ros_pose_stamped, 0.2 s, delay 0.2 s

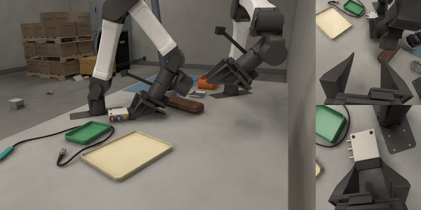R 155 -196 15, -7 -52 -85, -99 14 -1, 60. L 300 23 153, -34 -64 -69, -88 48 -1, 75. Camera 937 -391 319, -88 34 -32, 36 93 -2
right_pose: {position: {x: 0.1549, y: -0.1962, z: 0.0151}, orientation: {x: 0.630, y: -0.727, z: 0.181, w: 0.204}}
right_gripper: {position: 0.0596}
left_pose: {position: {x: 0.3005, y: 0.0227, z: 0.1529}, orientation: {x: 0.467, y: -0.792, z: 0.204, w: 0.335}}
left_gripper: {position: 0.0750}

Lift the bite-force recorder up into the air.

right_pose: {position: {x: 0.1607, y: -0.1870, z: 0.0404}, orientation: {x: 0.631, y: -0.742, z: 0.160, w: 0.161}}
right_gripper: {position: 0.0546}
left_pose: {position: {x: 0.3005, y: 0.0227, z: 0.1528}, orientation: {x: 0.467, y: -0.793, z: 0.205, w: 0.334}}
